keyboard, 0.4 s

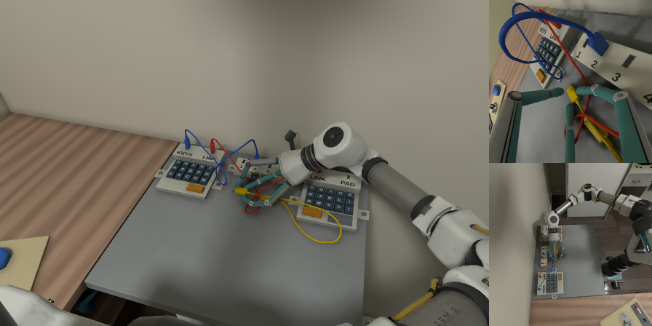R -14 656 630, -73 66 18, 64 75 -16, 28, tips 0 -21 199, 18 8 200, -18 9 199. Base. Camera 673, -1 67 75, 100 2 0

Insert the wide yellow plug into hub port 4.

> r1 w3 e2 z2 index 0 1 0 middle -1 1 1
